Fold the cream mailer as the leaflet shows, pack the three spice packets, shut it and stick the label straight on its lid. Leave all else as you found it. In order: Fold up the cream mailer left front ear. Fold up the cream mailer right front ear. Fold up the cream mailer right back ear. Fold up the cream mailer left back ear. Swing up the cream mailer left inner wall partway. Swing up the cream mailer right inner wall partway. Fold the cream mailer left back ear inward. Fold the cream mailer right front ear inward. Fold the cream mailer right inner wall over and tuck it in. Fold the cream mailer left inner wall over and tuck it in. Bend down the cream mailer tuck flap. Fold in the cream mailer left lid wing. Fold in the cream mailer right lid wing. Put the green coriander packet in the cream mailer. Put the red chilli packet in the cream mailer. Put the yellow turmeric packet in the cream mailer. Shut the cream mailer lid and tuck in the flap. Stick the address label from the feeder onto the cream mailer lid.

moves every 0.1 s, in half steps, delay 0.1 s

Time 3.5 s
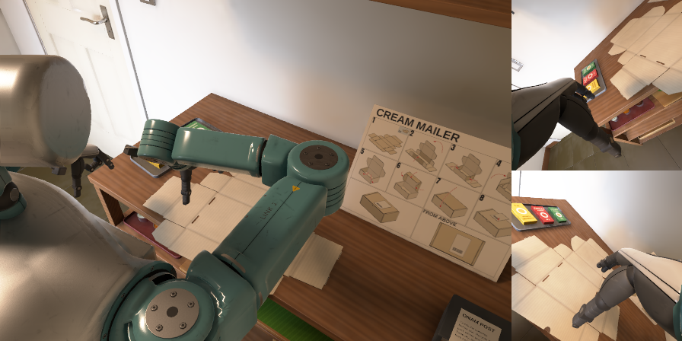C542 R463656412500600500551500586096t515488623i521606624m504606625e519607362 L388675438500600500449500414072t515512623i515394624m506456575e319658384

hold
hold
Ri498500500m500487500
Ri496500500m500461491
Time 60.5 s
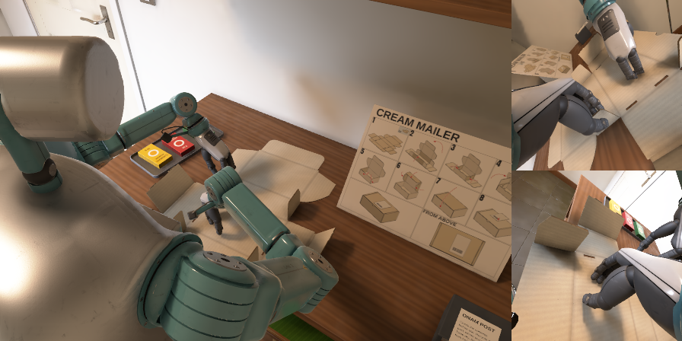C542 R465707424506599487459514590032t515521625i521567624m504570625e516660351 L466696463502600503414500551011t515467624i521441625m504442625e392649433

Ri501514502m499507502 Lt500496500i500505500m500505500
Ri501515502m499507502 Lt500496500i500506500m500505500
Ri501516502m499508502 Lt499496500
Ri501516502 Lt500498499i500503499m500501499
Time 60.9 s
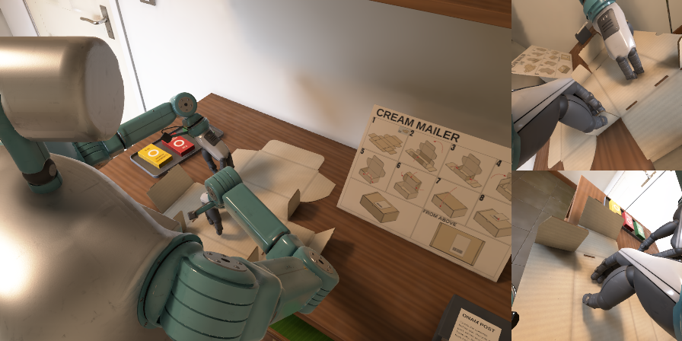C542 R465707424506599487459514590033t515521625i521568625m504571625e516660351 L466696463502600503414500551001t516464624i521447626m504448626e392649433

Ri502517502 Lt501484494i499510495m500505497
Ri502518502 Lt503472487i498518491m501509495
Ri502519502m499508503 Lt504467482i498522488m501512493
Lt504468483
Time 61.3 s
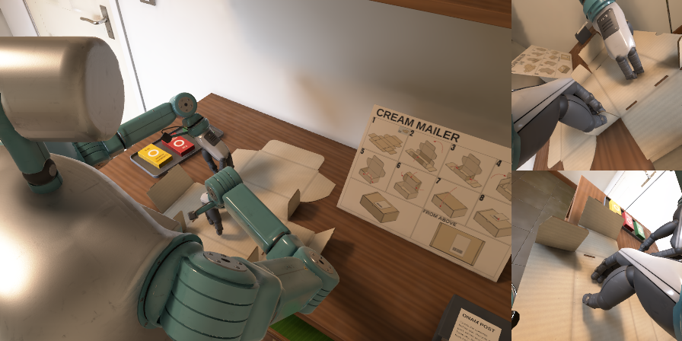C542 R465707424506599487459514590034t515521625i521568625m504571625e516660351 L466696463502600503414500551000t515461624i521449625m505448625e392649433

Ri502520502m499508503 Li498522488
Ri502521502
Rm499509503
Ri502522501
Ri502522501
Ri502523501
L500500504
Ri502523501 L500500506
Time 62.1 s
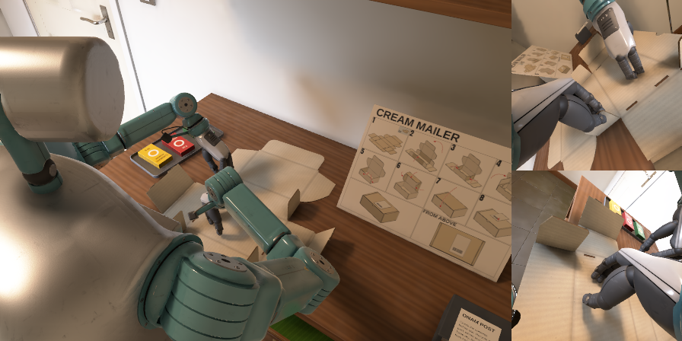C542 R465707424506599487459514590035t515521625i521570625m504572625e516660351 L466696463502600503414500551000t516461623i521449625m505449625e392649433

Rm499508502
Ri502524500 L500500506
hold
Ri502524500
hold
L496500498504500498500
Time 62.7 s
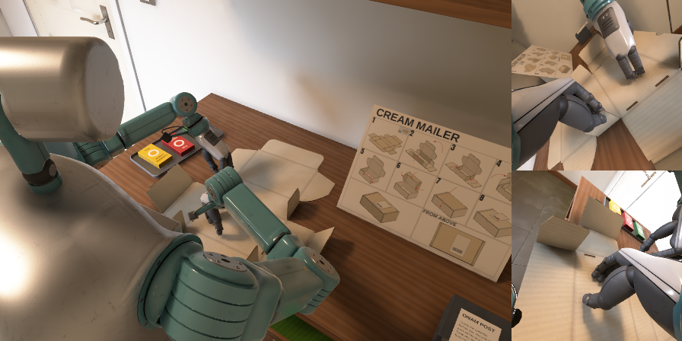C542 R465707424506599487459514590037t515521625i521573625m504574625e516660351 L466696463502600503414500551000t516461623i521449625m505449625e392649433

L490498488510500494500
Rm500505503 L482498476516500492500
Ri501520501 L478500468518500490500
L476504462514500490500
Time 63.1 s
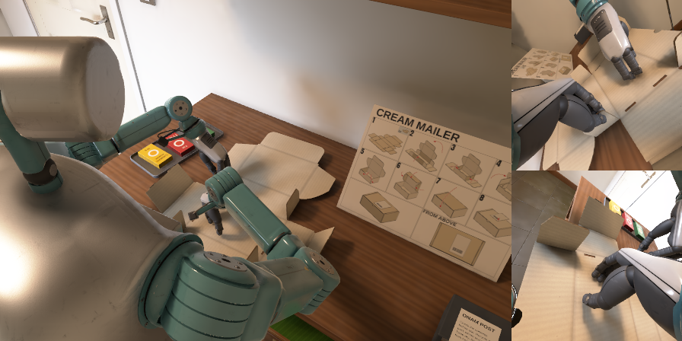C542 R465707424506599487459514590037t515521625i522574625m504574625e517660351 L464695460507599512414500551000t515461623i521449625m505449625e382655431

Rm499505502 L476510460508500494500
L476516460
Ri500519501 L478524462t506468484
Ri500518501m499504502 L478534466
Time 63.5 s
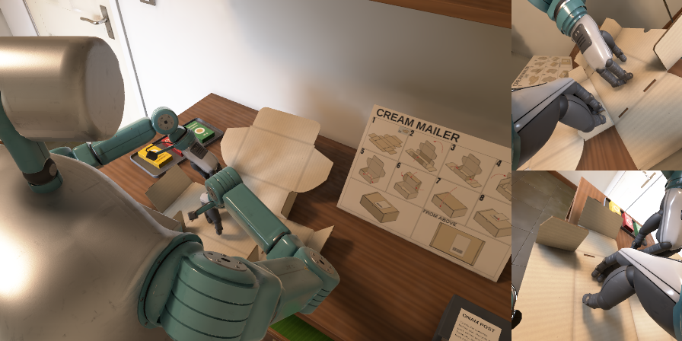C542 R465707424505599487459514590038t515521625i522574625m504574626e516660351 L460697454512597519414500551000t514461623i521449625m505449624e373659427

L480542470
Ri500517501m500503502 L482550474
L486552482t508467483i498521489m500510496
Ri500516501m500502501 L490548490
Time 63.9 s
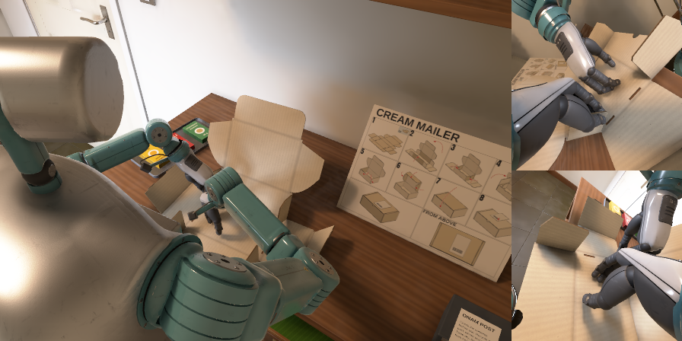C542 R465706424505599487459514590038t515521625i521574626m504574626e516660351 L457703448512597519414501551000t514461623i521450625m505450623e369662423

L494540498
L498530500t507468483m498512494
Ri500515500
Rm501502500
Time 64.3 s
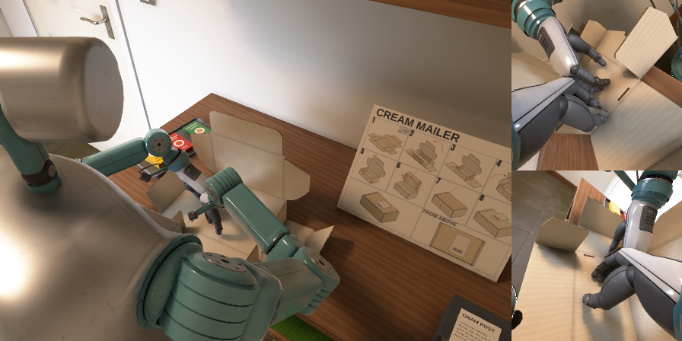C542 R465706424505599488459514590038t515521625i521574626m504574626e516660351 L457707447512598519414501551000t515461624i521450625m508449624e369663422

Rm501501500
Ri500514500
R508524492t500501500i500506501m500499500
R514492482496496494500t500504499i500499500m500498499
R522456468500488494500t501509498i500494499m500496499
